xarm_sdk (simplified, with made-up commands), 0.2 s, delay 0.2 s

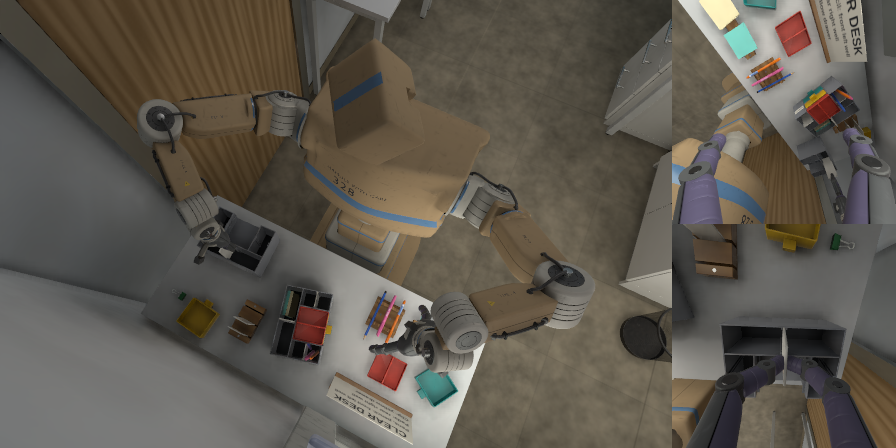R 367 -330 177, 1 -3 -100, 5 -100 3, 0, tips 0 -5 144, 0 7 145. L 370 212 384, -9 -27 -96, 90 -43 3, 126, tips 0 75 146, 0 -74 147. Base. Camera 477 105 1316, -27 -14 -95, -46 89 0
right.set_servo_cartesian([366.8, -329.9, 177.1, 178.3, -0.2, 3.0])
right.set_gripper_position(0)
right.move_thumb(0.0, -4.9, 144.5)
right.move_index(0.0, 7.1, 145.3)
left.set_servo_cartesian([370.1, 212.3, 383.9, 178.1, 16.4, 64.0])
left.set_gripper_position(850)
left.move_thumb(0.0, 74.6, 146.0)
left.move_index(0.0, -74.0, 146.6)
base.move(0.0, 0.0, 0.0)

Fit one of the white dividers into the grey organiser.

right.set_servo_cartesian([367.0, -330.4, 120.8, 178.4, -0.4, 2.9])
right.set_gripper_position(1)
right.move_thumb(0.0, 29.2, 117.7)
right.move_index(0.0, -40.8, 101.3)
left.set_servo_cartesian([370.3, 212.2, 383.6, 178.1, 16.5, 64.0])
base.move(0.0, -0.1, 0.0)
